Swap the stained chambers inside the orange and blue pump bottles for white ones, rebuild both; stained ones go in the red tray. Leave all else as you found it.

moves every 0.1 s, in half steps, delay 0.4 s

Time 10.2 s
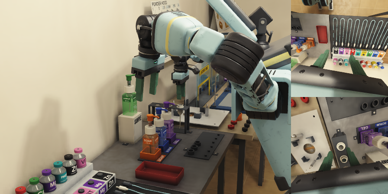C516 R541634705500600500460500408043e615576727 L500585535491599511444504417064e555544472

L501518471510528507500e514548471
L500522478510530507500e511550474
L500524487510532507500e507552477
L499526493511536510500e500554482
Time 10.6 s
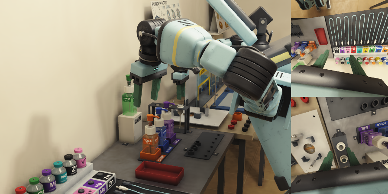C516 R541634705500600500460500408043e615575727 L500586526489598519431506428064e560552464

L499524502510538512500e496554485
L500524509509540513500e489552490
L498526517507542512500e483552494
L497524525508544515500e478548500
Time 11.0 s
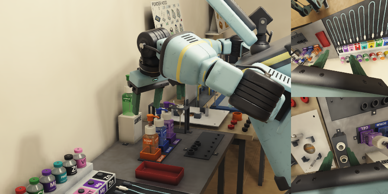C516 R541634705500600500460500408043e615576727 L500591522489595529416507445064e562563458

L497522532508546515500e474548503
L497518537507548517500e467544508
L497514541505550518500e463538511
L500514549504552520500
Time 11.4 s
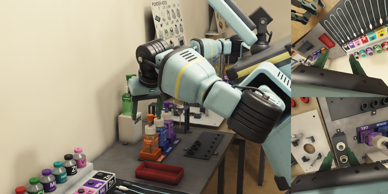C516 R541634705500600500460500408043e615575727 L500596523490592539404502473064e560574456

L503512557503556521500
L505512563504562524500
L507510566504566524500e446522532
L511510568502570523500e451498531
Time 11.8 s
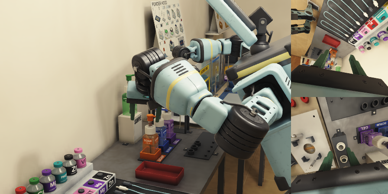C516 R541634705500600500460500408043e615576727 L499600531495588547401490508064e554583458

L514506567499570524500e452484534
L517506564499568524500e452484539
L519504561499568524500e456480539
L519502556497568525500e458474540
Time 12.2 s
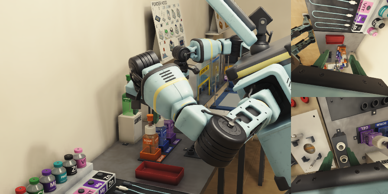C516 R541634705500600500460500408043e615576727 L500603544502587550418473550064e543590464

L517500551497566525500e463468539
L518500545495562524500e463470542
L516498539493558523500
L516500535491556522500
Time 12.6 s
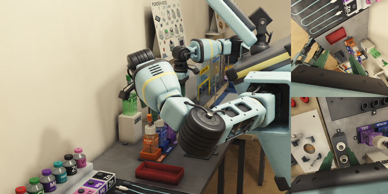C516 R541634705500600500460500408043e615576727 L503604558512588545459463583064e532587472

Re499500502 L514500529490554520500e483448534
L513500524488550519500e493432528
Re500494500 L509496518489546517500e496442527
L509502513488544514500e492462530
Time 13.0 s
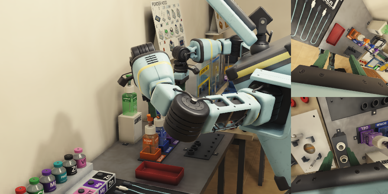C516 R541634705500600500460500408043e615576727 L507604568514593535508464593064e524581481

R498496499500500500500 L505496509490538515500e497462525
L504498506488534514500e500460522
L503496504489532513500e503460521
L501498503488530510500e503466517
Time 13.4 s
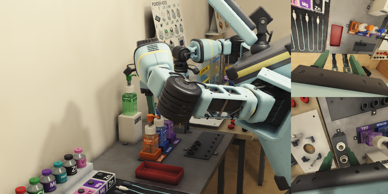C516 R542635705500600500460500408043e615576727 L510605574512597522547475585064e521570488

L500498500489526508500e504470515
R500500500 L500498500492522507500e505474513
L500496500492518507500e505476512
L498496499493514505500
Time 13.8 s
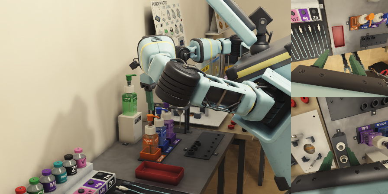C516 R541634705500600500460500408043e615575727 L510604575507599511570487570064e521562494

L499498497494510504500e505482509
L498498499496508503500
L500498500498506504500
hold
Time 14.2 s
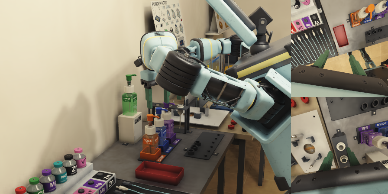C516 R541634705500600500460500408043e615575727 L510603575502600504582496558064e522556497

hold
hold
L497504510498502499500
L497510525
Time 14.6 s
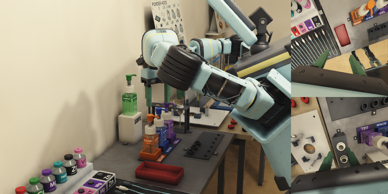C516 R542634705500600500460500408043e615575727 L510603575500600500585500552064e522553498

L494520548501504498500e473514545
L492526570501504498500e468514565
L490532584500504500500e472504580
L490534593e476500589
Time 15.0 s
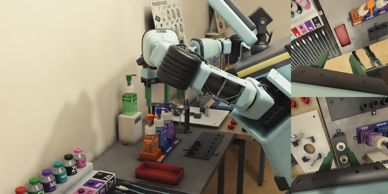C516 R542634705500600500460500408043e615575727 L510603576500600500586500551064e522553499

L491536596500504500500e479506592
L488536597e483510597
L488536597502504501500e488516597
L488536597502504501500e493520595
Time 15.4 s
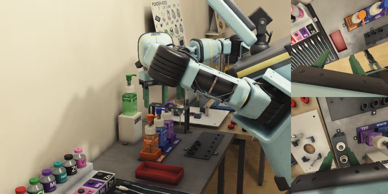C516 R541634705500600500460500408043e615575727 L508609591500600499587500549064e516555512

L490534589502504501500e499520589
L490530578500504500500e503520580
L492520556500504500500
L497514534
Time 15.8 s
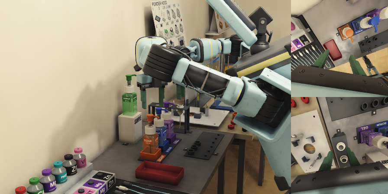C516 R541634705500600500460500408043e615575727 L506617612500600499589500547064e512557533

L497504514502502501500
hold
L500500500
hold
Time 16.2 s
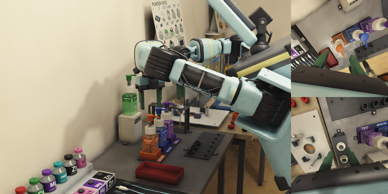C516 R541634705500600500460500408043e615575727 L504623627501600499590500544064e513561550

L500502500
L498512499500504500500
L497528496500508500497
L496556496500510500500
L495580497500510500496e489538504
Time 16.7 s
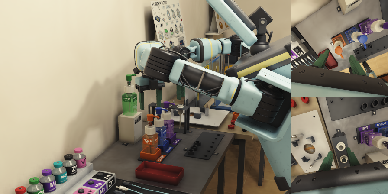C516 R541634705500600500460500408043e615575727 L504623628500600500590500543064e513562551

L498592499500510500500e490540506
L500584500500510500500e492542507
L500562500502510501500e494532504
L500542500500510500500e496524503
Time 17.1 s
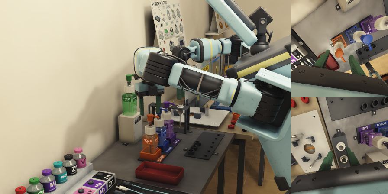C516 R542634705500600500460500408043e615575727 L503632627501600499592500538057e511565551

L499518502e499510502
L500506500500502500500e500502500
L500500500
hold
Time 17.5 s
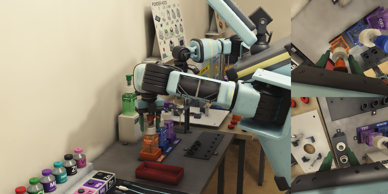C516 R541634705500600500460500408043e615575727 L503647627500600500595500531057e510574552

L500502500500500500475
hold
hold
hold
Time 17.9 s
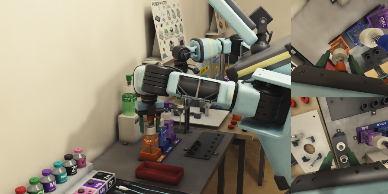C516 R541634705500600500460500408043e615575727 L503649627501600500596500529057e510575553

hold
hold
L500498500500454500500
L500498500500410500500e503486504
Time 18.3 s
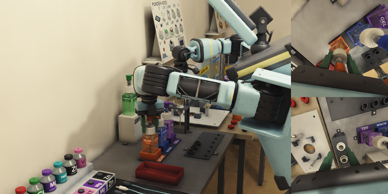C516 R541634705500600500460500408043e615575727 L503649627500600500596500529043e510575553

L500498500500390500500
L500498500500390500500e504482504
L500498500501388498500
L500498500501390498500e503486504
